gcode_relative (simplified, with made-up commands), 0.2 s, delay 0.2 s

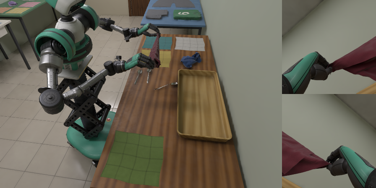R 537 -186 1131, 90 7 -42, 42 3 91, 0, tips 14 45 122, 20 54 125, 4 53 123, -13 50 122, -28 52 109. L 539 189 1129, 90 -7 -42, -42 4 -91, 0, tips 18 -51 120, 16 -61 126, 5 -47 122, -13 -49 122, -27 -51 110. Base. Camera 626 -1031 1680, -13 74 -66, 99 15 -3

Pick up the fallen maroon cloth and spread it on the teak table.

T1 G91 G1 X0.1 Y-0.4 Z-0.1
T2 G91 G1 X-0.3 Y0.6 Z0.0 A0.0 B0.0 C0.0 S0.5
